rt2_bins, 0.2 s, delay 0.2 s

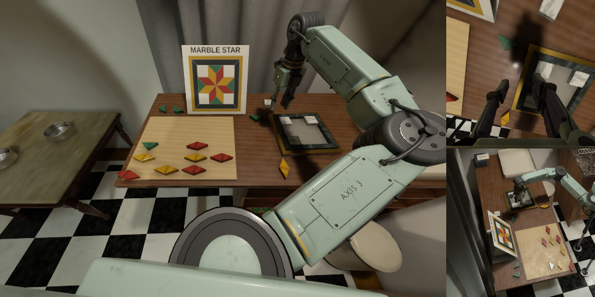R 761 -167 938, 1 -1 -100, 39 -92 1, 45. Base. Camera 231 7 1302, 61 6 -79, 10 -100 0

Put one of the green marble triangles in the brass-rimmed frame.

0 113 163 128 128 128 139 160 128 128 128
